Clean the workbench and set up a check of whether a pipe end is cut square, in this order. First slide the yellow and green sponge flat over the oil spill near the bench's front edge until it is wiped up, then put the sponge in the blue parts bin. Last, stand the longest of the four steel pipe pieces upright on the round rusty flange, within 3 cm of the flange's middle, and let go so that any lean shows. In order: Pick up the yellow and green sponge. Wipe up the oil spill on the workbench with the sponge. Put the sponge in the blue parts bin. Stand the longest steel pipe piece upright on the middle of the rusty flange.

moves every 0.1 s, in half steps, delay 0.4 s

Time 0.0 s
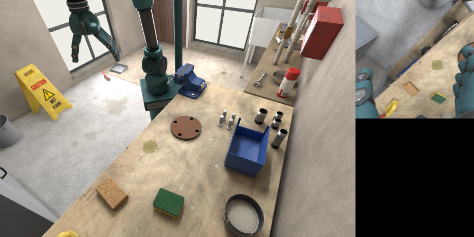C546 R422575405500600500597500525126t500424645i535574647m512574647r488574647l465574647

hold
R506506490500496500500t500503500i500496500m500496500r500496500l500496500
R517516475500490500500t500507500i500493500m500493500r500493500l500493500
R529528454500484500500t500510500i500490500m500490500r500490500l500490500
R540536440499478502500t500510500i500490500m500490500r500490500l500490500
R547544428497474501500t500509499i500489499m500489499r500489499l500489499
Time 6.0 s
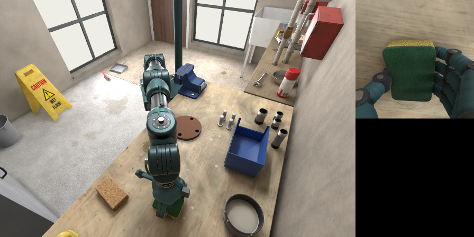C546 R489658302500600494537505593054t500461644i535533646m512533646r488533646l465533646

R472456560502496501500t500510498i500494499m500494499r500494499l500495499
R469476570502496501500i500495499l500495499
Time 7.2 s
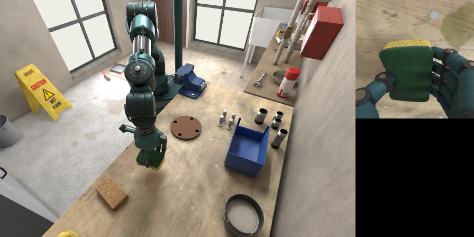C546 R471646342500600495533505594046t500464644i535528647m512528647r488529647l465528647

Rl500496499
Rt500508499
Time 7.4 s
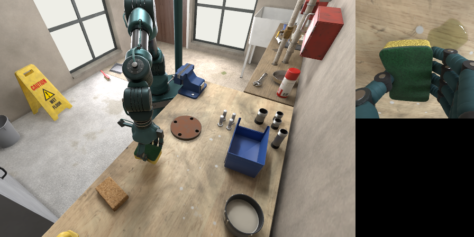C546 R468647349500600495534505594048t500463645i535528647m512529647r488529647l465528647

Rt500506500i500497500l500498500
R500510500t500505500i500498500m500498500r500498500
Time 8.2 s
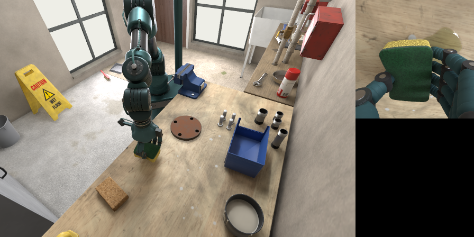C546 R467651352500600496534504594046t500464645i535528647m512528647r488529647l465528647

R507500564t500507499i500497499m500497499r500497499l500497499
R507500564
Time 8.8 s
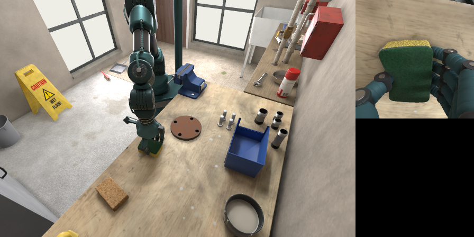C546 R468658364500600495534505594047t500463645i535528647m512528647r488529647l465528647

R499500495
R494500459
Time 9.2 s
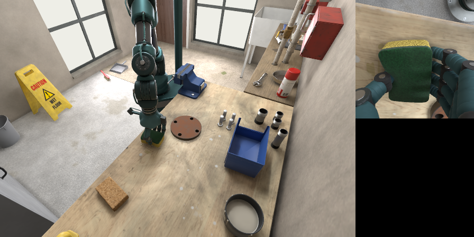C546 R469658377500600495534505594047t500463645i535527646m512528647r488528647l465527646

R489500436t500504499i500499500m500498500r500498500l500498500
R491500437t500503500m500499500l500499500
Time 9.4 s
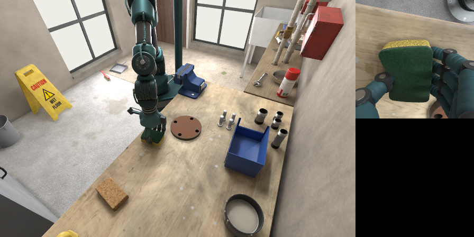C546 R469658375500600495534505594046t500464645i535527646m512528647r488528647l465528647

R491500437
R492502454
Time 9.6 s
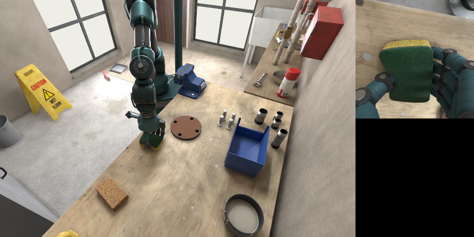C546 R468658369500600496534504594046t500464645i535528646m512528647r488528647l465528647

R494502490t500506499m500497499l500498499
R499500522t500507498i500497499r500497499l500497499
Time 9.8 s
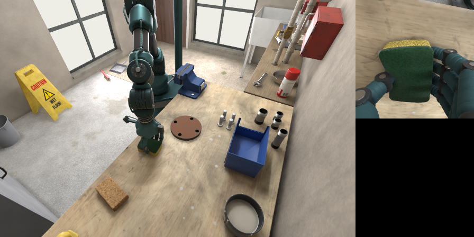C546 R467658362500600496534504594046t500464644i535528647m512528647r488529647l465528647

R502500548t500508498r500496499
R503500562t500508499
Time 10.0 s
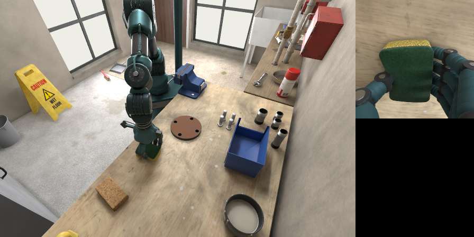C546 R466658356500600496534504594047t500463645i535528647m512529647r488529647l465528647

R504500565
R504500565
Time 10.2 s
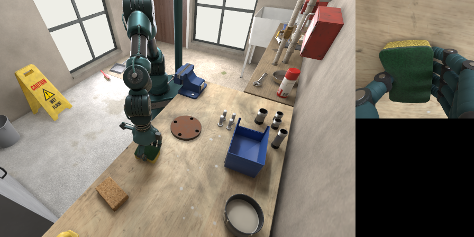C546 R465658356500600496534504594047t500463645i535528647m512528647r488529647l465528647

R504500565t500506500i500498500r500497500
R501500554m500498500r500498500
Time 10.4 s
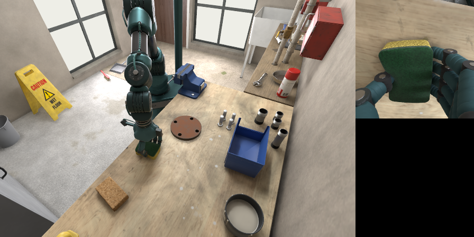C546 R466658361500600495534504594046t500464644i535528646m512528646r488528646l465528646

R499500530t500505500l500498500
R498500496t500504500i500498500
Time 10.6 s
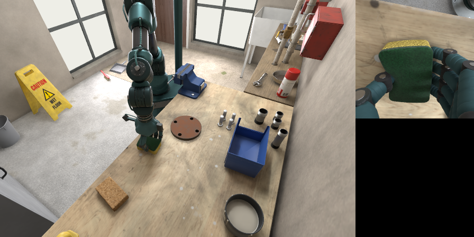C546 R466658368500600495534505594045t500464644i535528646m512528646r488528646l465528646

R497500466t500504499m500498500l500499500
R494502443r500498500
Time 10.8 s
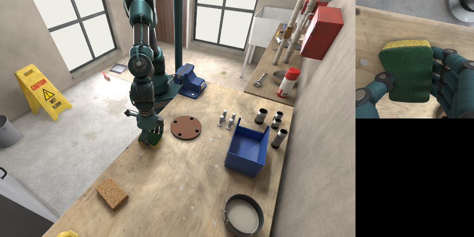C546 R466658375500600495534505594045t500464644i535528646m512528646r488528647l465528646

R494502434i500498500
R494500434
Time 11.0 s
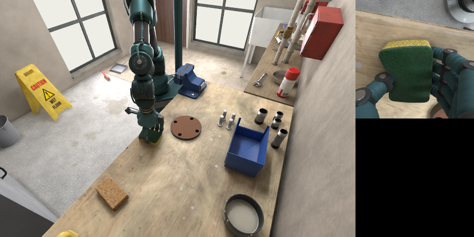C546 R466658377500600495534505594046t500464645i535528647m512528647r488528647l465528646

R493500436t500506499i500497499r500497499l500498499
R493498440t500507499m500497499
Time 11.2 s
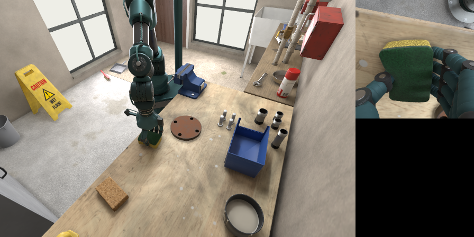C546 R466658372500600495534504594047t500463645i535528647m512529647r488528647l465528647

R494492446l500497499
R501472459500498500500l500497500
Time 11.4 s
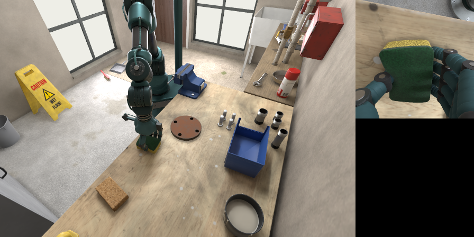C546 R465658365500600496534504594047t500463644i535529647m512529647r488529647l465528647

R515444479500496500500t500508499
R533422491500494500500m500497500r500497500
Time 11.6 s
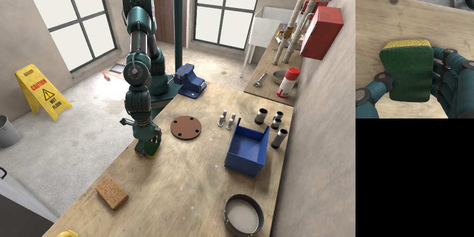C546 R464658359500600496534504594047t500463644i535528647m512529647r488529647l465528646

R555416497500490500500
R565422496500488500500t500507499
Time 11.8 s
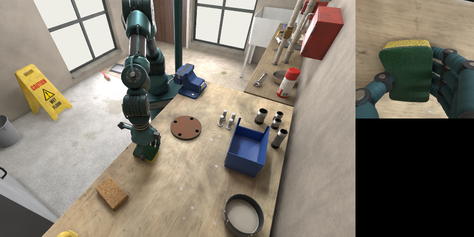C546 R464657353500600496534504594047t500463644i535528647m512528647r488528647l465528646

R560434496498488499500t500505500m500498500
R541456496500492500500t500504500i500498500r500498500l500499500
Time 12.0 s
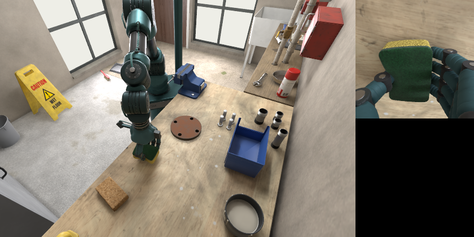C546 R466650352500600496532504595046t500464644i535528646m512528646r488528647l465528647

R520478498i500499500
R504494500t500503500
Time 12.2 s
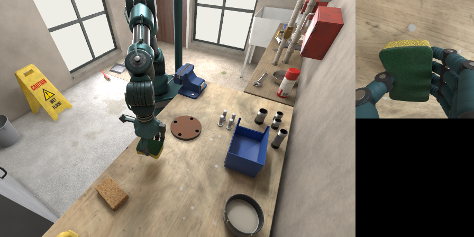C546 R472641351500600496528504596046t500464644i535528646m512528647r488528647l465528647

Rm500499499r500498499
Rt500504499m500498499
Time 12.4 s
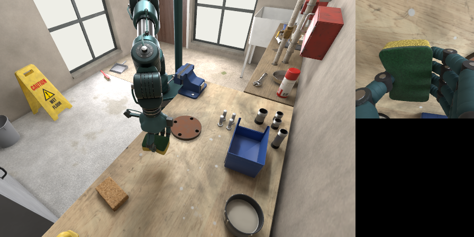C546 R478635351501600495524504597046t500464644i535528646m512528647r488528647l465528647

R503500499t500506499
R516494500t500508498i500497499m500497499r500497499l500497499
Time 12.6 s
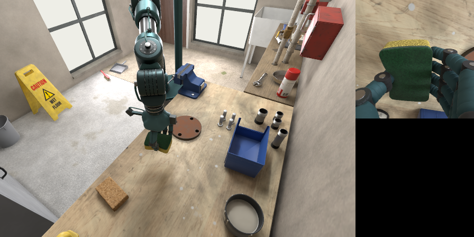C546 R479633351500600496524504597047t500463645i535528647m512528647r488529647l465528647

R537488501500502500500t500511498i500496499m500496499r500496499l500496499
R563480502501504498500
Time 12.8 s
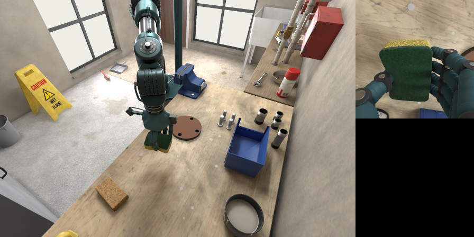C546 R479633351500600496524504597048t500463645i535528647m512529647r488529647l465528647

R581476503501506498500t500509499
R595472504501506498500t500507499i500497500m500497500l500498500
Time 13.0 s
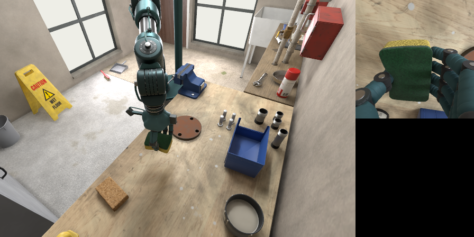C546 R480633351500600496524504597048t500462645i535528647m512529647r488529647l465528647

R599470504503506499500t500505500i500498500m500498500r500498500
R602470504503506499500t500503500l500499500
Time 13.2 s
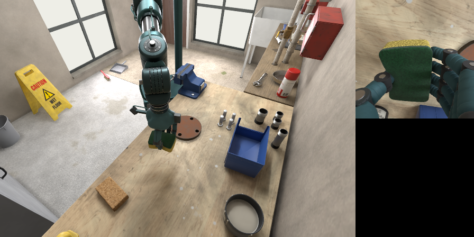C546 R485631351500600496525504597046t500464644i535528646m512528646r488528646l465527647

R603474502503506499500i500499500
R605478503500508500500t500503500m500498500r500498500
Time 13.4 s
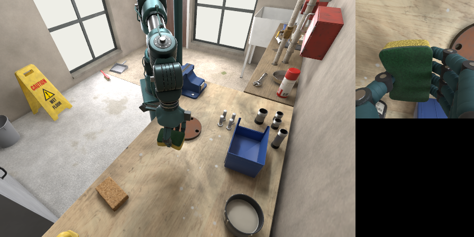C546 R494629351501600496527503596045t500465644i535527646m512528646r488528646l465527647

R604484505500508500500t500503500m500499500
R605488506503508499500r500498500l500499500
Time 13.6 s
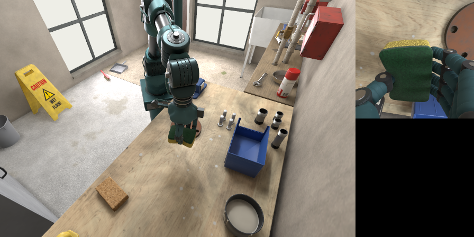C546 R505625352501600497529502596045t500465644i535528647m512528647r488528647l465528647

R605494503503508499500
R605498503501508498500t500505499m500498499
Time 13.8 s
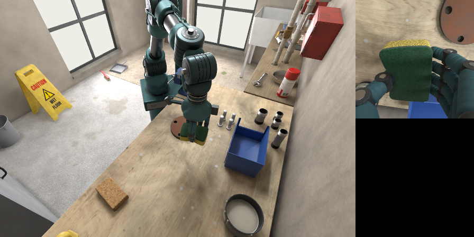C546 R515623352501600498531502595046t500464645i535528647m512528647r488529647l465528647

R606500504501508498500t500506499i500498499m500497499r500497499l500498499
R603502502502508501500i500497499l500497499
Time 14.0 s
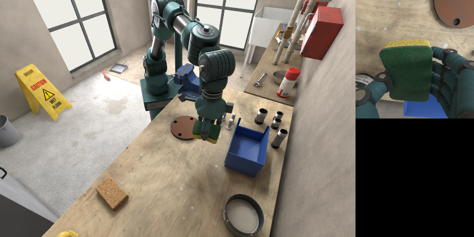C546 R527621353500600498534502594047t500463645i535528647m512529647r488529647l465528647

R596504502502508501500t500507498r500496499
R579504504500506500500t500508498
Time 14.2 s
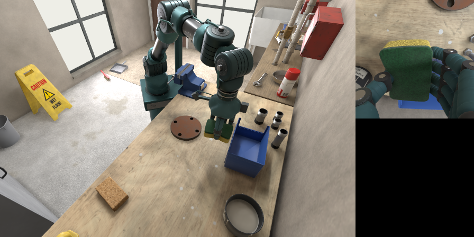C546 R538620353500600499537501593048t500463645i535528647m512529647r488529647l465528647

R559502502500506500500m500497500
R532500500t500507499
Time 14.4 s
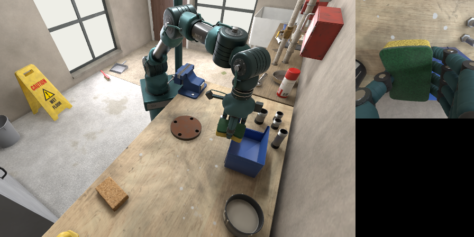C546 R549620354500600499540500592048t500463645i535528647m512529647r488529647l465528647

R510502499
Rt500505500r500498500
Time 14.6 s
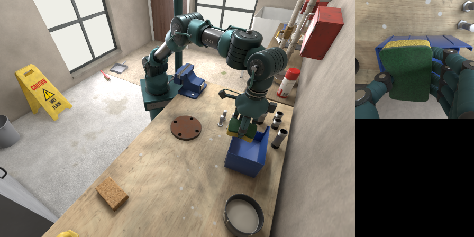C546 R558621354500600500542500591047t500463645i535528647m512528647r488528647l465528647

R500500500t500504500i500498500l500498500
Rm500498500
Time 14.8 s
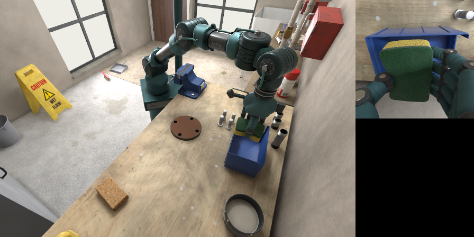C546 R564621354500600500544500590046t500464644i535528647m512528647r488528647l465528647

Rt500504500
R504508500
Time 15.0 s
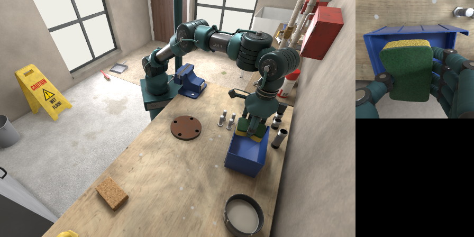C546 R564621354500600500544500590046t500464644i535528647m512528647r488528647l465528647

R513522498500498500500t500505499
R517540498t500506499m500497499
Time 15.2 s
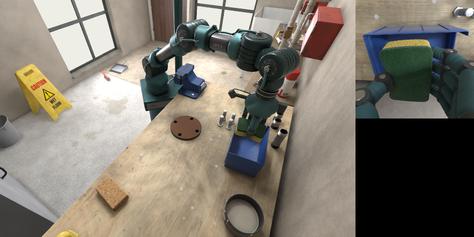C546 R564621354500600500544500590047t500464645i535528647m512528647r488529647l465528647

R514554499500498500500r500497499
R509562501
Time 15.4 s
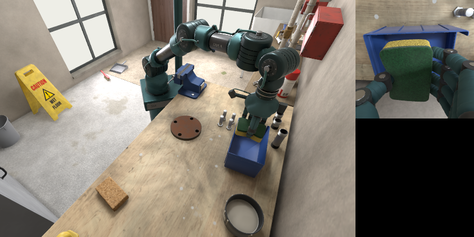C546 R564621354500600500544500590047t500463645i535528647m512529647r488529647l465528647

R504566500
R500564500
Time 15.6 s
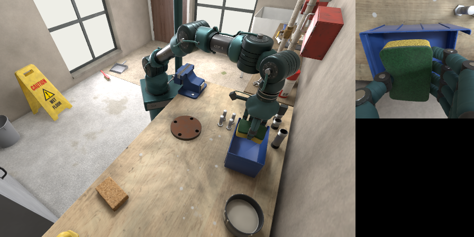C546 R566624354500600500544500590048t500463645i535528647m512529647r488529647l465528647

R500566500
R500566500
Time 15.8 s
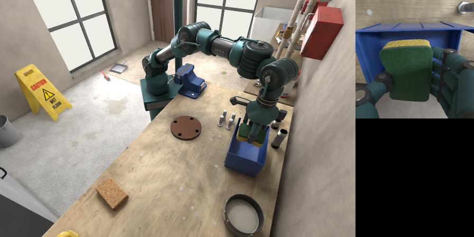C546 R567630354500600500543500590047t500463645i535528647m512528647r488529647l465528647

R500564500
R500558500
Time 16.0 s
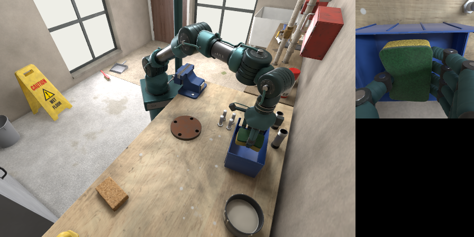C546 R568637354500600500543500590047t500463645i535528647m512528647r488528647l465528647

R500546500
R500528500
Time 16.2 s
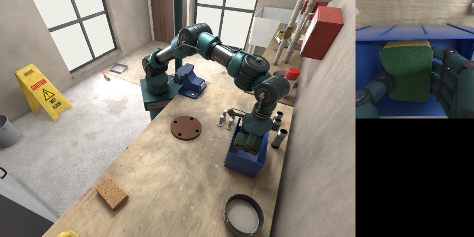C546 R568644354500600500543500590047t500463645i535528647m512528647r488528647l465528647

R500512500
hold
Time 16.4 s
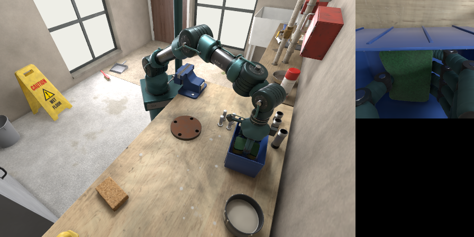C546 R568651354500600500543500590047t500463645i535528647m512528647r488528647l465528647

hold
hold
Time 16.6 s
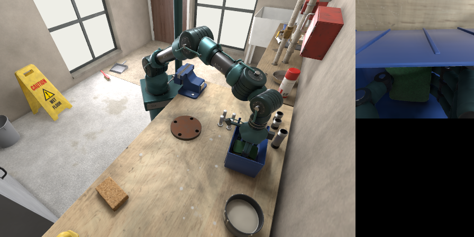C546 R568655354500600500543500590047t500463645i535528647m512528647r488528647l465528647

Rt500505500i500499500m500499500r500499500l500499500
Rt500499500i500505500m500506500r500505500l500506500
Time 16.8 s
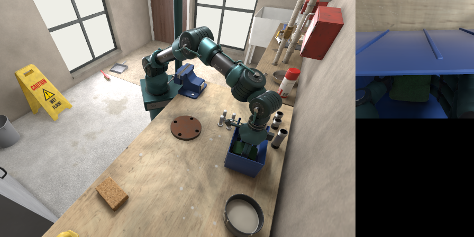C546 R568656354500600500543500590047t500463645i535528647m512528647r488528647l465528647

Rt500492500i500513500m500514500r500513500l500513500
Rt500490500i500515500m500515500r500515500l500516500
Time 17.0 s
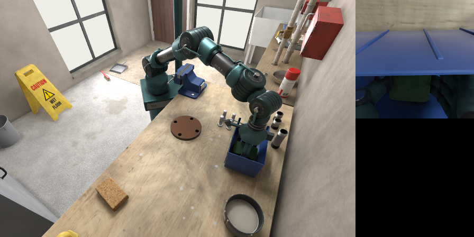C546 R568656354500600500543500590047t500463645i535528647m512528647r488528647l465528647

Rt500491499i500514499m500513499r500514499l500514499
Rt500493499i500508499m500507499r500508499l500507499
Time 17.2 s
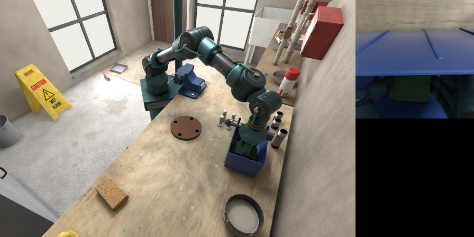C546 R568656354500600500543500590047t500463645i535529647m512528647r488529647l465528647

Rt500496500i500503500m500503500r500503500
Rt500499500
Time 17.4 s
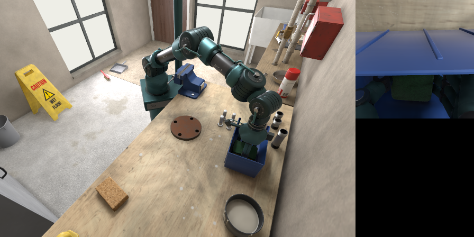C546 R568656354500600500543500590059t500459645i535536647m512536647r488536647l465536647

Ri500499500
Rr500499500
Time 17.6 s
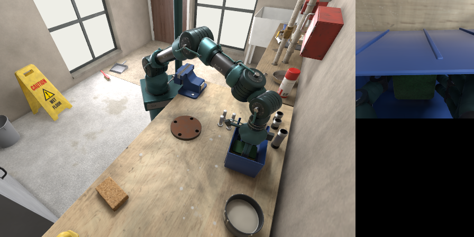C546 R568656354500600500543500590071t500455645i535544647m512544647r488544646l465544647

hold
hold
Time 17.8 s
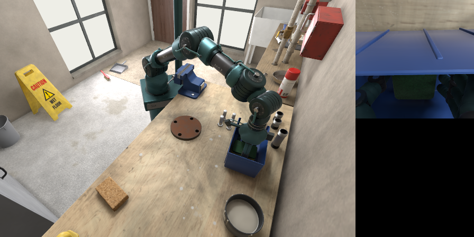C546 R568656354500600500543500590075t500453644i535546647m512546646r488546646l465545646

R500478500
R500452500
